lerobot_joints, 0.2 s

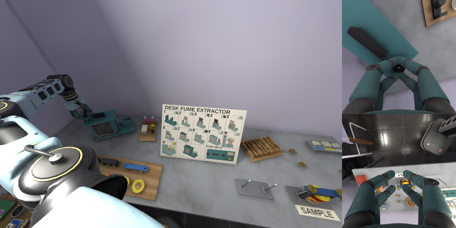R joints -12 125 3 85 -55 85 63, 432 -496 323, 0 0 -100, -41 91 0, 15, tips 19 -16 131, 19 16 131, -19 16 131, -19 -15 131. L joints 76 106 -87 60 99 -83 -40, 216 743 166, 0 0 -100, -99 -10 0, 0, tips 19 2 130, 19 -4 130, -19 -3 130, -19 4 131. Torso joints 740. Base. Head 36 42. Camera 119 50 627, 60 44 -67, 59 -81 0
{"right_j1.pos": -11.5, "right_j2.pos": 124.7, "right_j3.pos": 3.5, "right_j4.pos": 84.6, "right_j5.pos": -55.3, "right_j6.pos": 84.6, "right_j7.pos": 63.5, "right_grip.pos": 14, "right_thumb_x.pos": 18.6, "right_thumb_y.pos": -15.6, "right_thumb_z.pos": 130.7, "right_index_x.pos": 18.6, "right_index_y.pos": 15.7, "right_index_z.pos": 130.9, "right_middle_x.pos": -18.6, "right_middle_y.pos": 15.6, "right_middle_z.pos": 131.3, "right_ring_x.pos": -18.6, "right_ring_y.pos": -15.3, "right_ring_z.pos": 131.2, "left_j1.pos": 75.6, "left_j2.pos": 105.7, "left_j3.pos": -86.8, "left_j4.pos": 60.4, "left_j5.pos": 98.7, "left_j6.pos": -82.8, "left_j7.pos": -40.0, "left_grip.pos": 0, "left_thumb_x.pos": 19.2, "left_thumb_y.pos": 1.8, "left_thumb_z.pos": 129.9, "left_index_x.pos": 18.6, "left_index_y.pos": -4.3, "left_index_z.pos": 130.5, "left_middle_x.pos": -18.6, "left_middle_y.pos": -3.4, "left_middle_z.pos": 129.8, "left_ring_x.pos": -18.6, "left_ring_y.pos": 3.8, "left_ring_z.pos": 130.8, "t1.pos": 740.1, "forward.pos": 0.0, "left.pos": 0.0, "turn_left.pos": 0.0, "pan.pos": 35.9, "tilt.pos": 41.9}

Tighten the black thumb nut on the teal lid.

{"right_j1.pos": -11.6, "right_j2.pos": 124.7, "right_j3.pos": 3.5, "right_j4.pos": 84.6, "right_j5.pos": -55.2, "right_j6.pos": 84.5, "right_j7.pos": 63.4, "right_grip.pos": 14, "right_thumb_x.pos": 18.6, "right_thumb_y.pos": -15.3, "right_thumb_z.pos": 130.8, "right_index_x.pos": 18.6, "right_index_y.pos": 16.4, "right_index_z.pos": 131.0, "right_middle_x.pos": -18.6, "right_middle_y.pos": 15.6, "right_middle_z.pos": 131.4, "right_ring_x.pos": -18.6, "right_ring_y.pos": -16.2, "right_ring_z.pos": 131.3, "left_j1.pos": 75.6, "left_j2.pos": 105.7, "left_j3.pos": -86.6, "left_j4.pos": 60.5, "left_j5.pos": 98.4, "left_j6.pos": -83.0, "left_j7.pos": -76.4, "left_grip.pos": 0, "left_thumb_x.pos": 18.3, "left_thumb_y.pos": -8.1, "left_thumb_z.pos": 124.9, "left_index_x.pos": 18.6, "left_index_y.pos": 13.1, "left_index_z.pos": 121.0, "left_middle_x.pos": -18.6, "left_middle_y.pos": 11.4, "left_middle_z.pos": 121.6, "left_ring_x.pos": -18.6, "left_ring_y.pos": -13.6, "left_ring_z.pos": 120.6, "t1.pos": 740.1, "forward.pos": 0.1, "left.pos": 0.0, "turn_left.pos": 0.0, "pan.pos": 35.9, "tilt.pos": 41.9}
